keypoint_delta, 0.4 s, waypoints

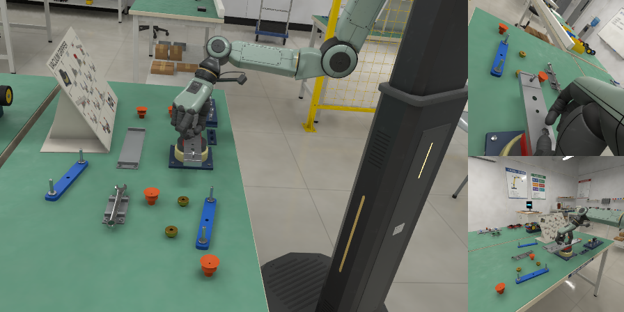R -62 544 1073, -3 100 -4, -51 -5 -86, 9, tips 23 36 129, 24 76 131, 8 53 89, -13 48 79. Base. Camera 1432, 6 48 87, 99 -11 0

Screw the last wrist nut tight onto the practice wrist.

R496499499494500508523500490t500500500i501500500m500500500r500500500 B500500500
